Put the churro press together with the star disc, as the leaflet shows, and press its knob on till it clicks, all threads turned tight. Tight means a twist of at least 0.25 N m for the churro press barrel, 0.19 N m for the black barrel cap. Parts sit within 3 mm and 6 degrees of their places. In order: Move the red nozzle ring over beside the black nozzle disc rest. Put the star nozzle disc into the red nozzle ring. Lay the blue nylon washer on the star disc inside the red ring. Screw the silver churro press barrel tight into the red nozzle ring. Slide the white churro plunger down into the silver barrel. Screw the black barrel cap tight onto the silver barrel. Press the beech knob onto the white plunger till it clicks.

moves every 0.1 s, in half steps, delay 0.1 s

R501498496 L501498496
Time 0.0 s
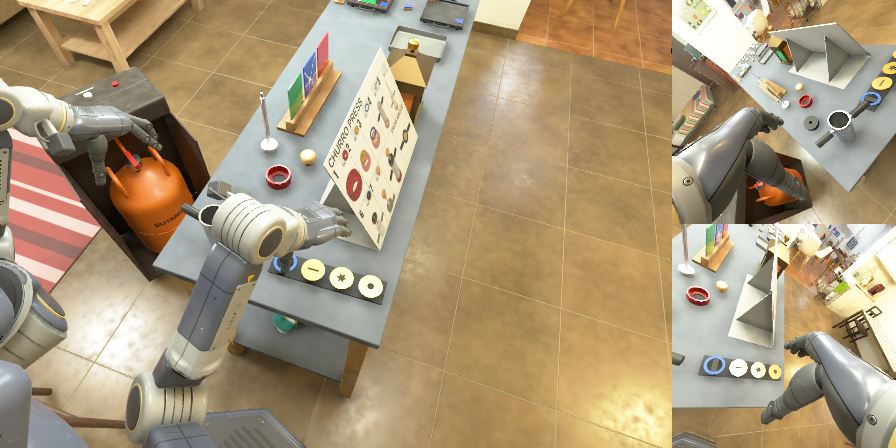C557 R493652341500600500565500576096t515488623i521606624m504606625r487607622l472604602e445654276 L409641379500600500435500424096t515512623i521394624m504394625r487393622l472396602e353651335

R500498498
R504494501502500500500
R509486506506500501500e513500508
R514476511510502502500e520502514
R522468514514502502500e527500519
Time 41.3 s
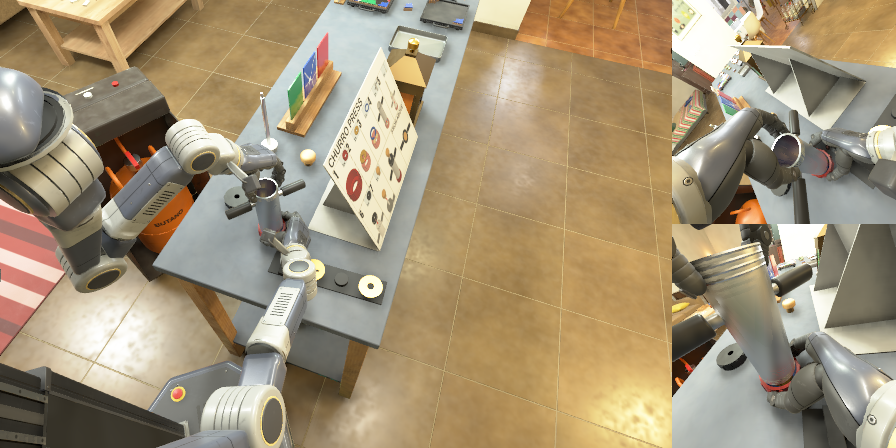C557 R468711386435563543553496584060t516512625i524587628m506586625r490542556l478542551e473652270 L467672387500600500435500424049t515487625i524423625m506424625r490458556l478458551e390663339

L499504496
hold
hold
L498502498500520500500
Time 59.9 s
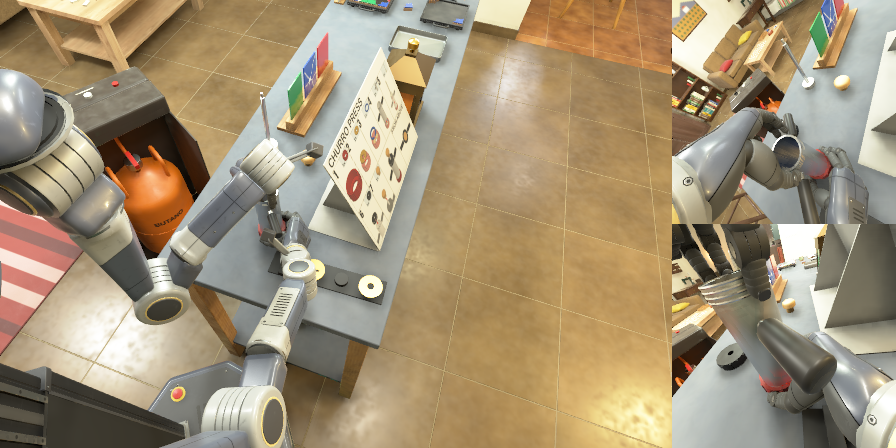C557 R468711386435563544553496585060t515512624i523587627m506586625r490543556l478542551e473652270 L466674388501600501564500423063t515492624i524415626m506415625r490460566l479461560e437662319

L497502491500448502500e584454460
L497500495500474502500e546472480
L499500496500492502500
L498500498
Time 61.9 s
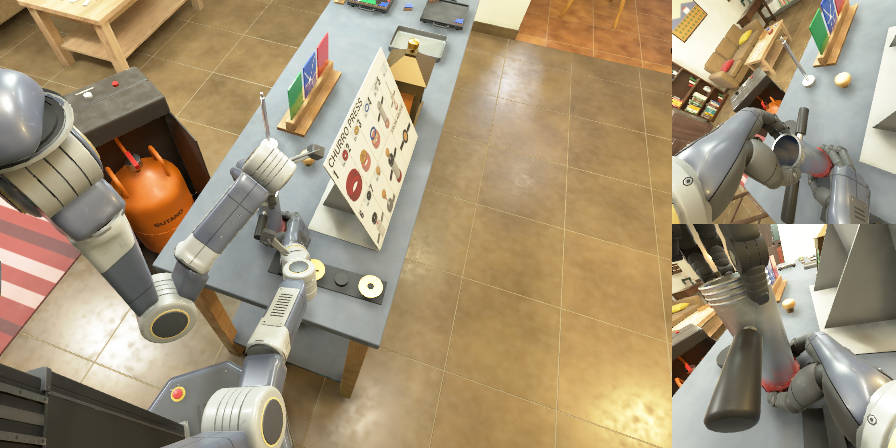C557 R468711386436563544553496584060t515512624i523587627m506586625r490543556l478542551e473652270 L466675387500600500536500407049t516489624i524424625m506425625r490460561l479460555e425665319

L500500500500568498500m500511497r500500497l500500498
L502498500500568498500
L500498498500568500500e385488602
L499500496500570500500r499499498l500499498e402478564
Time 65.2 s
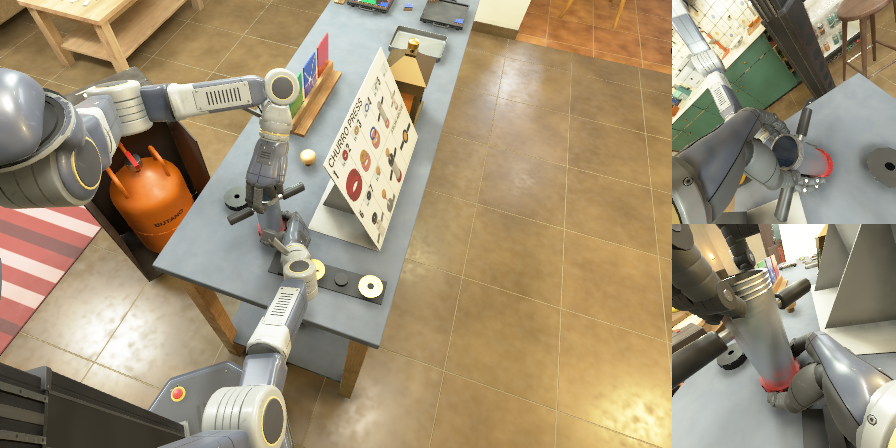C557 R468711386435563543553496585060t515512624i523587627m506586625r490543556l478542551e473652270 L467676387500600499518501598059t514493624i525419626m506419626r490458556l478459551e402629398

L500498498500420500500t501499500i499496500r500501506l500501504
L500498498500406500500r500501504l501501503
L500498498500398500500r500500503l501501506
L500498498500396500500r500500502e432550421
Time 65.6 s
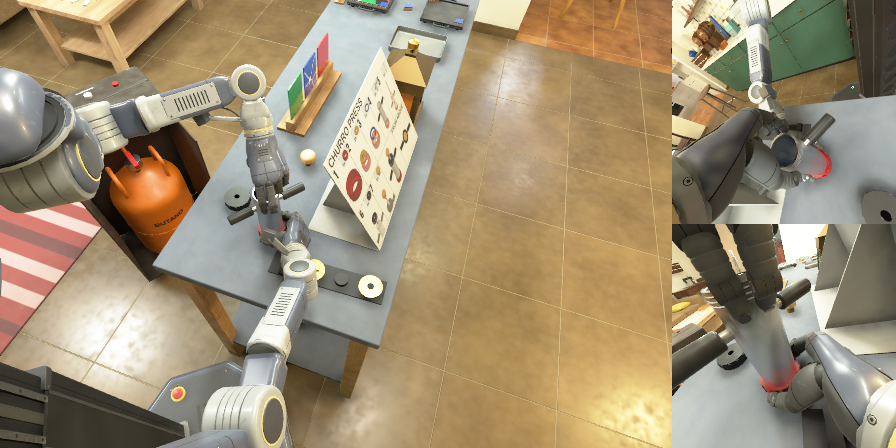C557 R468711386435563543553496585060t515512624i523587627m506586625r490543556l478542551e473652270 L467676387500600499461501592063t515493624i524415626m506415626r490460561l478460554e391635392

L500498498500396500500r500500502l500500503
L500498498500396500500r500500502l500500502
L498498498500394502500r500500502e470550402
L498498498500394502500r500500502
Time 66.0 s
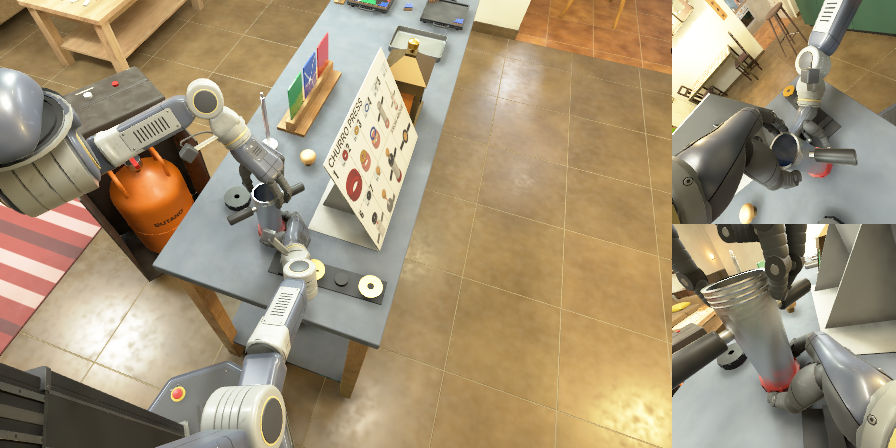C557 R468711386435563543553496585060t515512624i523587627m506586625r490543556l478542551e473652270 L467676387500600500407500537063t515492624i524415626m506415626r490460564l478461558e378646373

L500498498500394500500r500500502
L498498500500394500500
L498498502502394502500
L498498502502394502500
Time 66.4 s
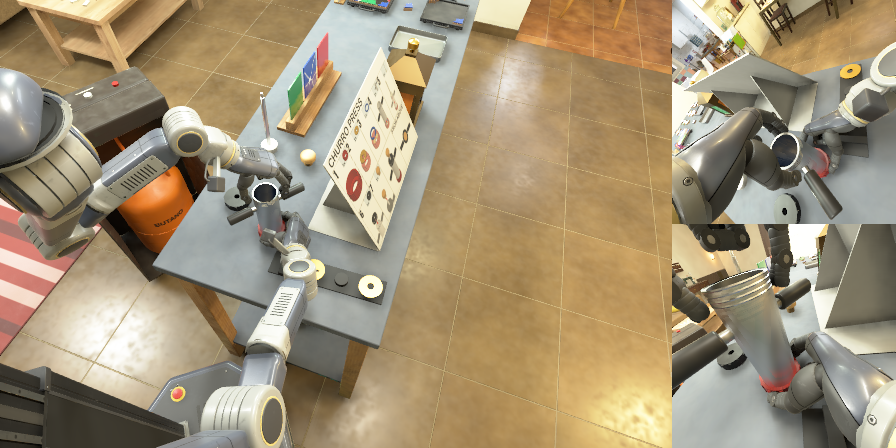C557 R468711386435563543553496585060t515512624i523587627m506586625r490543556l478542551e473652270 L467676387501600499409500459063t515492624i524415626m506415626r490460566l479461559e378656351

L496498501500394502500
L494500501500394502500
L494500499502394502500
L494502497499392504500
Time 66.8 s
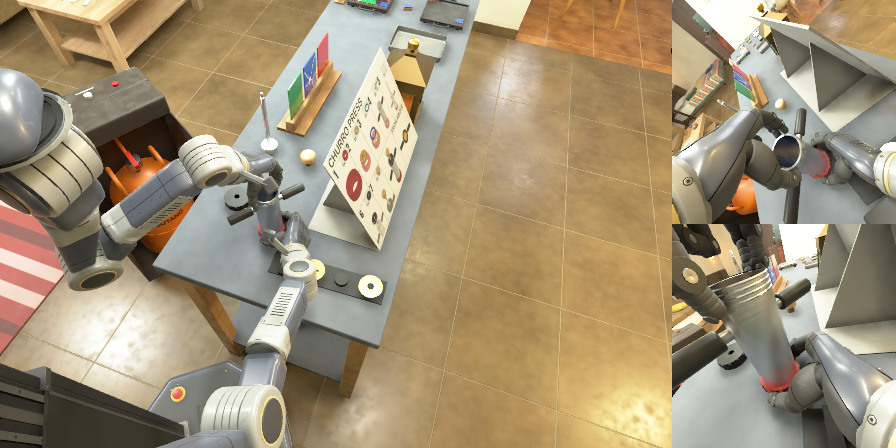C557 R468711386435563543553496585060t515512624i523587627m506586625r490543556l478542551e473652270 L467675388502600500466500406063t515492624i524415626m506415626r490460566l479461559e392664339

L495504495499392504500
L497504493499394504500e647492426
L497502495499396504500t500499500e651472425
L495502493497400504500e651450427
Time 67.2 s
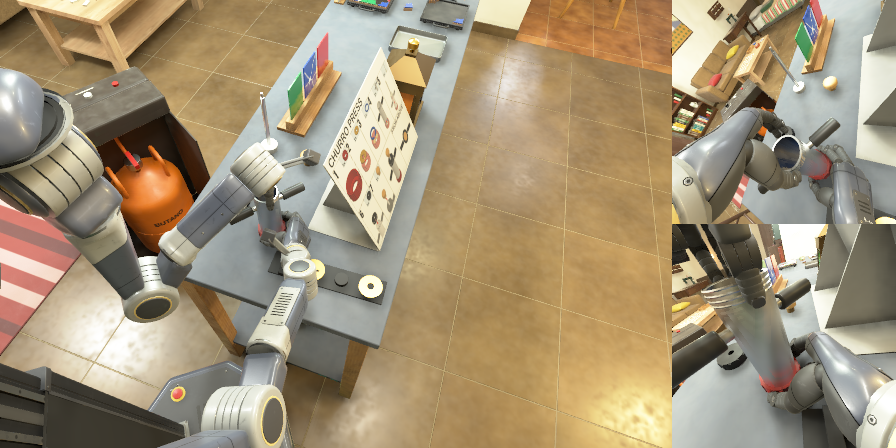C557 R468711386435563543553496585060t515512624i523587627m506586625r490543556l478542551e473652271 L467675388502600501545500411063t515493624i524415626m506415626r490460566l479461559e421667326

L495502493497410504500e641432435
L495502493498430502500e614432453
L497502493500452502500e580444471
L497500495500476502500
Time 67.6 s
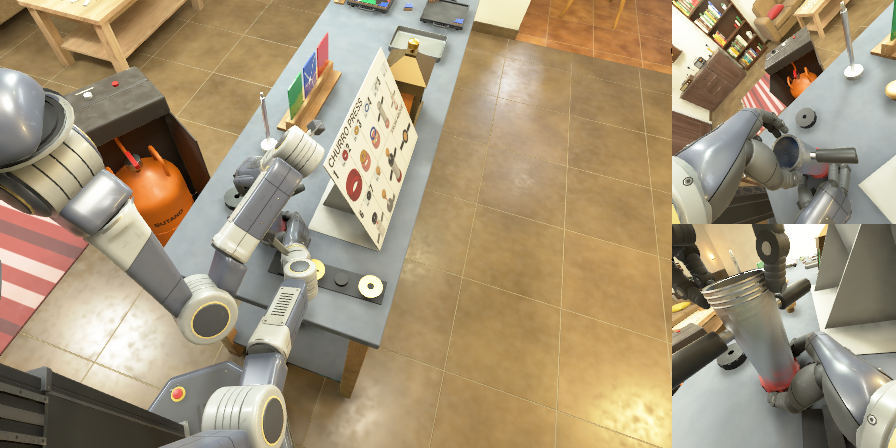C557 R468711386435563543553496585060t515512624i523587627m506586625r490543556l478542551e473652271 L466675387500600500590500456062t515492624i524415626m506415626r490460566l479461559e454651311

hold
L498500498
hold
hold
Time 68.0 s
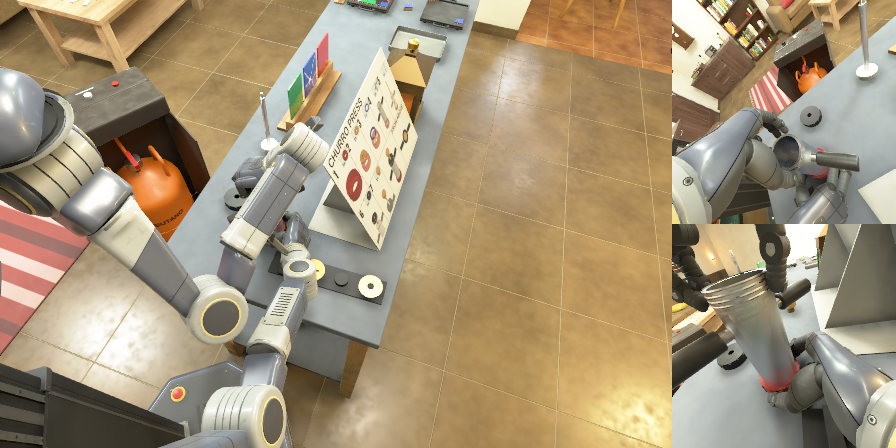C557 R468711386435563543553496585060t515512624i523587627m506586625r490543556l478542551e473652270 L466675387500600499591500458062t515492624i524415626m506415626r490460566l479461559e455650311

hold
Lt500494500i500504500m500505500e507492493
L498498498500502500500e510488488
L498498498t500499500i500504500m500505500e508488487
L496498497502502500500t500502500i500505500m500505500e506490489
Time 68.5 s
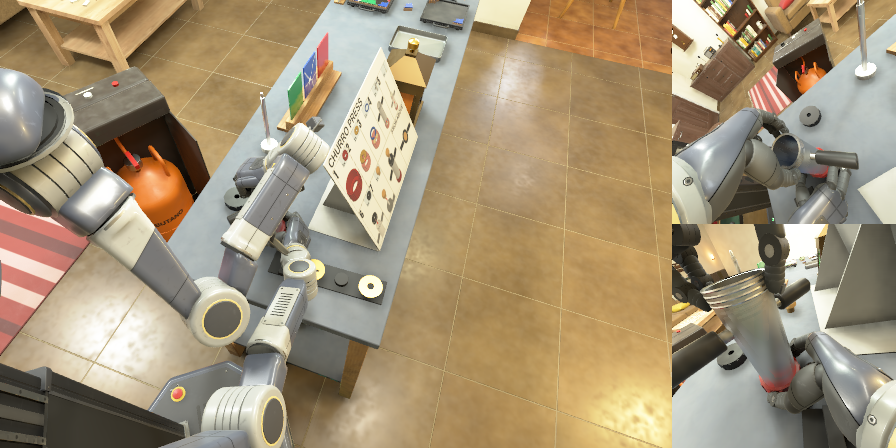C557 R468711386435563543553496585060t515512624i523587627m506586625r490543556l478542551e473652270 L466675387500600499591500458056t515489624i524418626m506419626r490460566l479461559e456649309

L498498498500504500500t500502500i500505500m500505500e506490489
L498500498500504500500i500505500m500505500e508490491
Li500506500m500506500e508490489
L498498498500506500500m500500499e506488487
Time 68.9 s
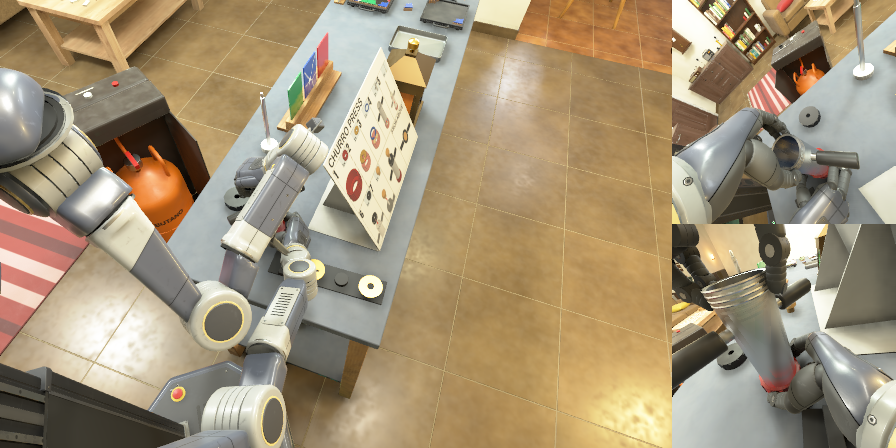C557 R468711386435563543553496585060t515512624i523587627m506586625r490543556l478542551e473652270 L466676387500600500590500456053t515492624i524424626m506424626r490460566l479461559e458646306

L500498498500522500500t500484499i499506499m500506498r500500499e496488475
L500500498500544498500t501468495i499512497m500512496r500500497l500500498e475500467
L498500498500568498500t502456489i498518495m500519494l501500497
L498500498500586500500t502459490i498520495r500500497
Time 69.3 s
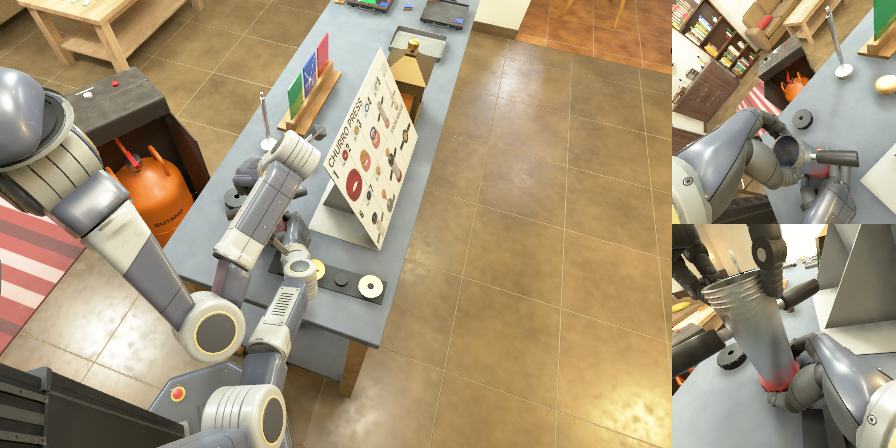C557 R468711386435563543553496585060t515512624i523587627m506586625r490543556l478542551e473652271 L466676387500600499577499436049t516489624i524424625m506425625r490460564l478461558e456645302

L498500498500600500500t502459489i498522495m500521493r500500497l501499498
L498500498500604500500r500500497l500500498e392550504
L500500500500592500500r500500497l500500498
L500500498500578500500
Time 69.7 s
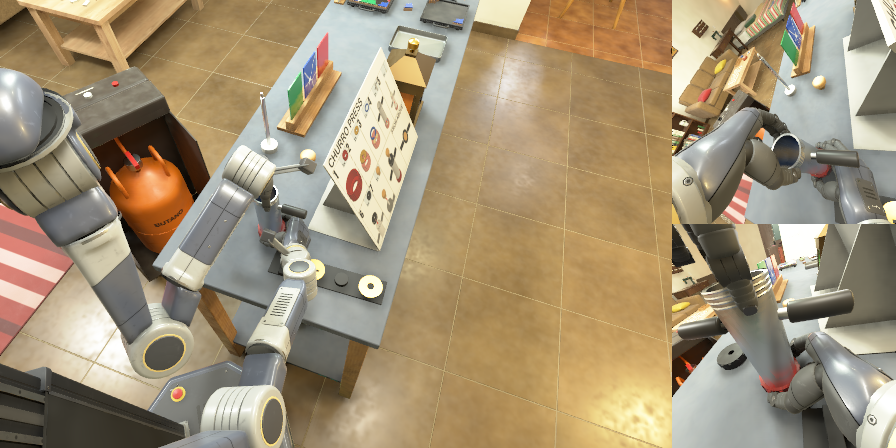C557 R468711386435563543553496585060t515512624i523587627m506586625r490543556l478542551e473652270 L467676388500600500506500400048t516488624i525425626m507425625r490460560l479460555e430658301

Ri498492500 L500500498500586498500r500499497l500499498
L499500496500600498500
L499500496500608500500
L501500496500610500500r499499498l500499498
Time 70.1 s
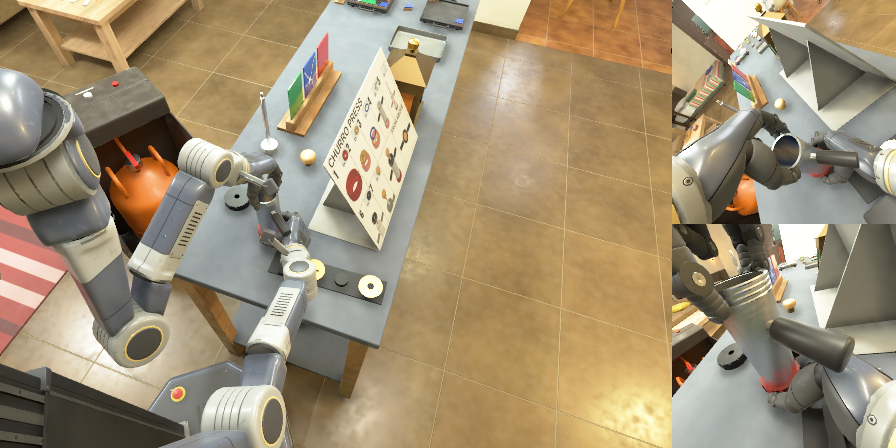C557 R468711386435563543553496585060t515512624i522587627m505586625r490543556l478542551e473652270 L467676387500600500439500421048t515488624i525425626m507425625r490459558l479459553e420663308

L500500498500612500500
L499500496500614498500
L495502495498616500500t503459488r500498499
L493502493498616500500
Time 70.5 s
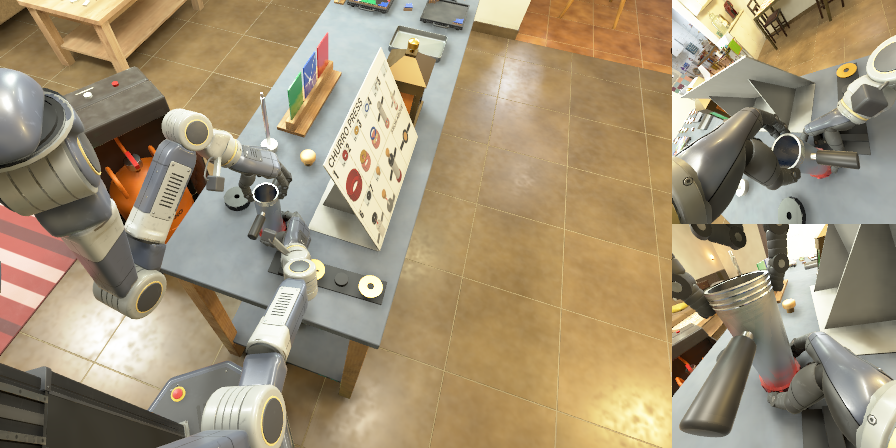C557 R468711386435563543553496585060t515512624i522587627m505586625r490543556l478542551e473652270 L468676387500600501400500495048t515488624i525425626m507425625r490458556l478458551e408667335

L493500495498614500500
L495500495498610500500
L495500495498606500500e453426652
L495500495498600502500e460402651
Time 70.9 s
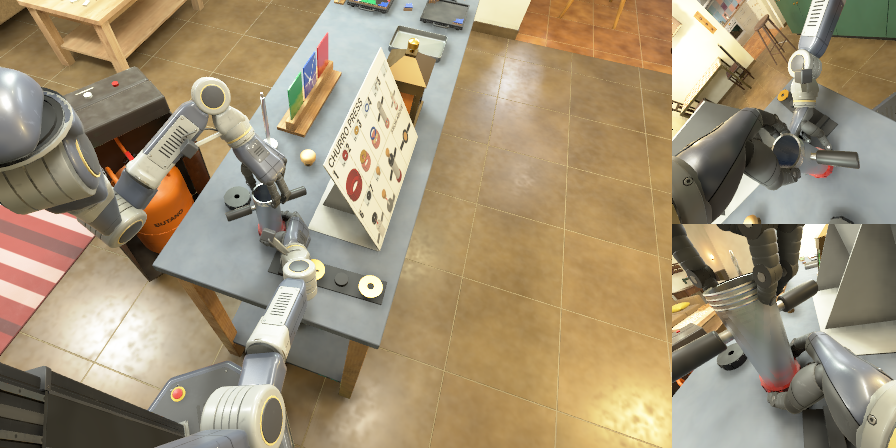C557 R468711386435563543553496585060t515512624i522587627m505586625r490543556l478542551e473652270 L468676387501600500430500571048t516488624i525425626m507425625r490457556l478458551e395657368

L493500495498576502500e478408616
L493502495498548500500e494436570
Rt499538490i500493500m501474494 L493502495500526500500e500468535
Lt492458488i498522494m500518494
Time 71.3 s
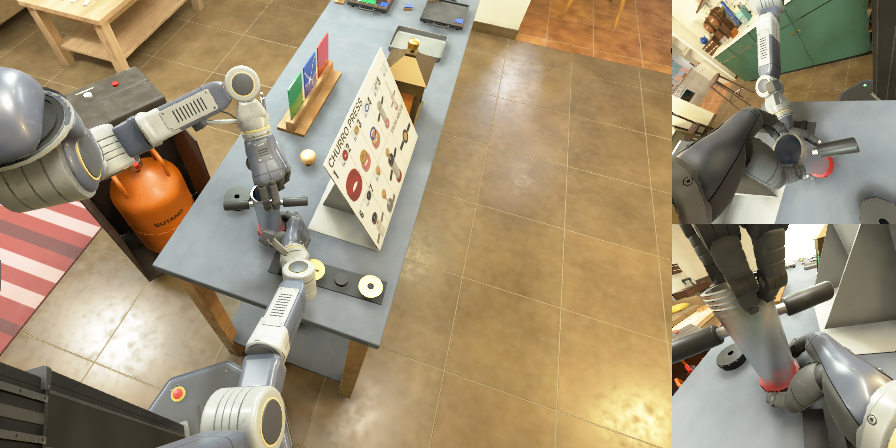C557 R468711386436563544554495584060t517511625i522586627m505585624r490543556l478542551e473653270 L468676387501600500463500593048t525489624i523425626m506427625r490457556l478458551e392642386

Lt490458488
Lt488458488
hold
L492502497500516502500t487458488
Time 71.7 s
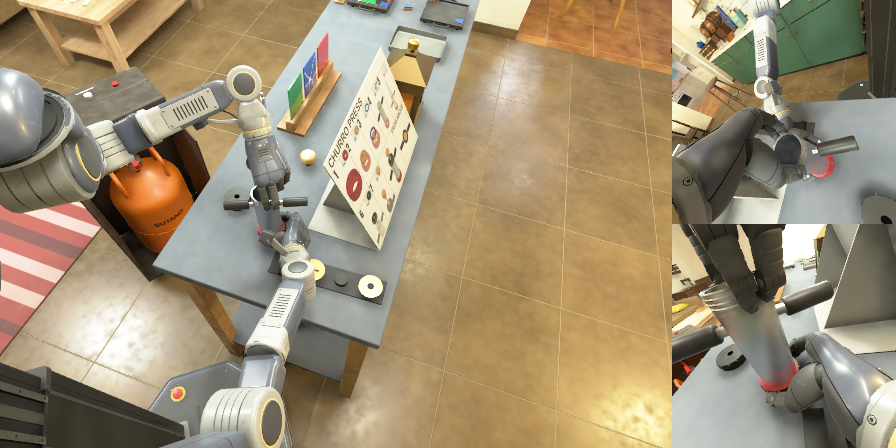C557 R468711386436563544554496584060t517511625i522586627m506585624r490543556l478542551e473653270 L468676387501600500463501593048t524489624i522425626m505427625r490457556l478458551e392642386

L492502497500536502500
Rt497539490m500475495 L494502497500534502500t486458488
hold
L494500497500508502500t484458487i500522494
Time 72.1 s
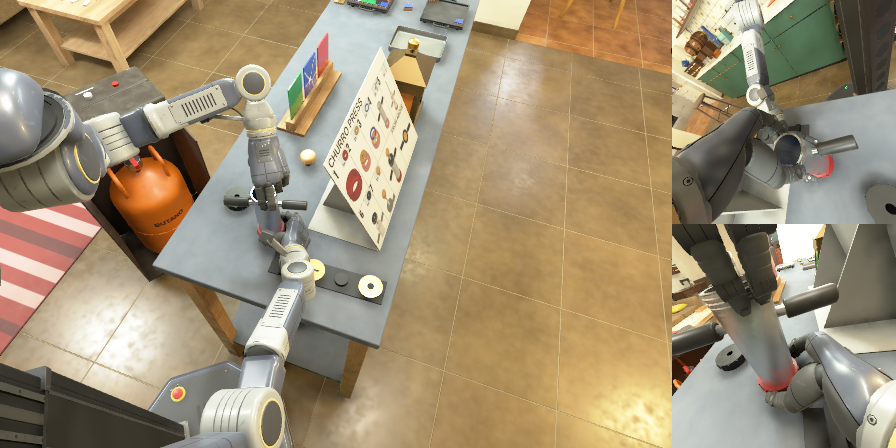C557 R468711386436563545555496584059t518510625i522586627m506584624r490543556l478542551e472653270 L467676387501600500479501598048t524488624i522425626m505427625r490457556l478458551e395640389

hold
Rt495539490i501493501 Lt488461490i500520495m501516495
Lt494483498i500509498m501507498
L497500495500502500500t501500500i499500500m500499500
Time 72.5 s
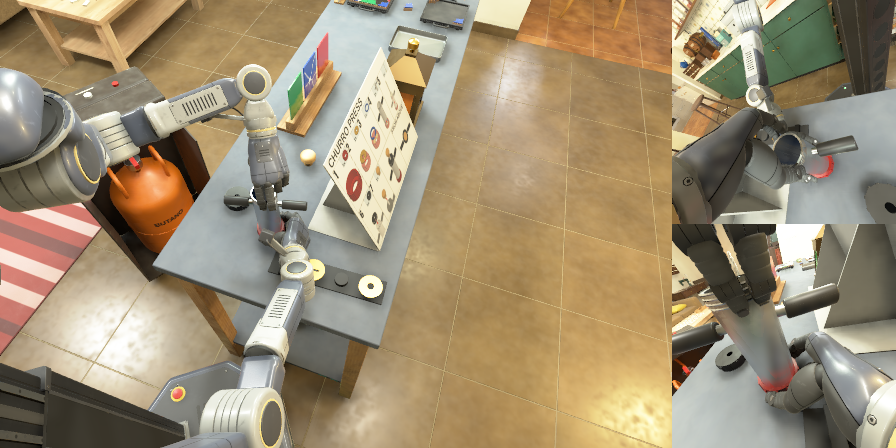C557 R468711386437563545555496583059t518511625i523586628m506584624r490543556l478542551e472653270 L467676387501600500479501598048t524489624i523424626m505427625r490457556l478458551e395639390

Rt494539489 Lt500502500i499498500m500498500
L496500497500500502500t499503500i500497500m500497500
Rt496537490m500473494 L496500497t499503500i500496500m500497500
L498500498500498500500t496506500i501492500m500490500r500501502l500501502
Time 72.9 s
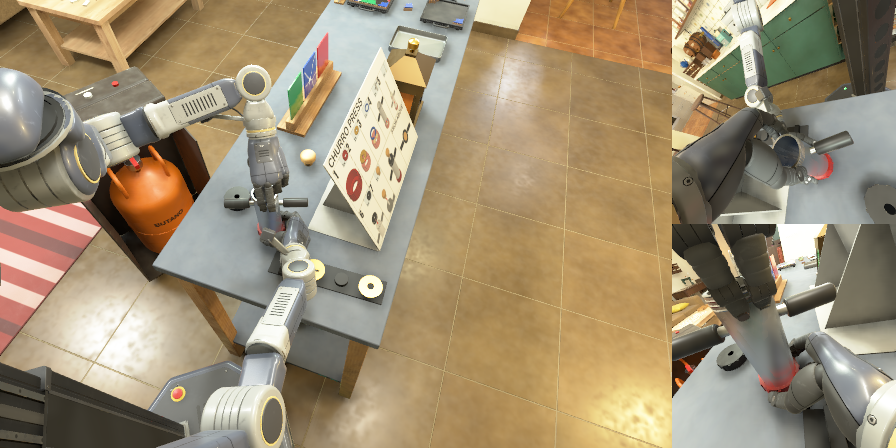C557 R468711386435563543553497585059t514513624i524587628m506586626r490543556l478542551e473652270 L467676387500600499479501598055t525492624i522421625m505423625r490457556l478458551e395640389

Lt493502500m501490500r500502506l501503503
L498498498500498500500t493500500i501496500m501493500r500501505l501502505
Rt499536491i499491500m500472493 L498490498t494497500i501499500m501498500r500501503l500501503
L498476498r500500502l500500502
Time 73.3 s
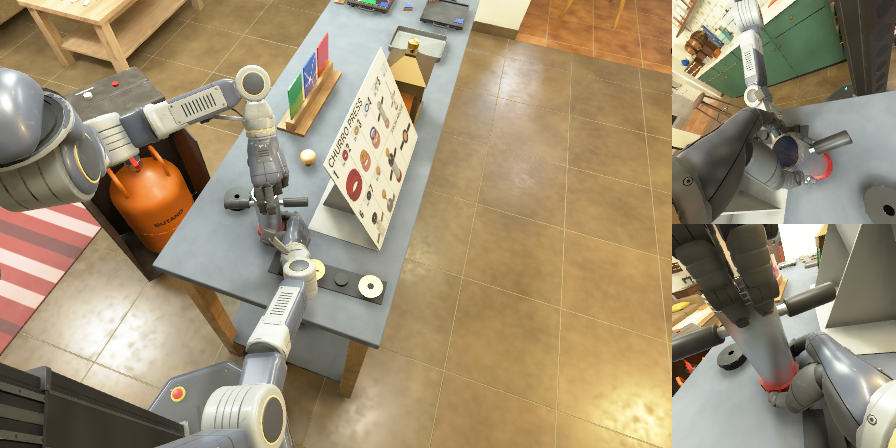C557 R468711386435563543553497585059t514512624i524587628m507586626r490543556l478542551e473652271 L467676387500600499478501597064t517494624i523415626m506414625r490459561l479461555e395640389

L498460498t498498500r500500502l500500502
L498448500500496500500r500500502
L498452512500478500500r500500502
L495464528500458500500r500500502l501500502
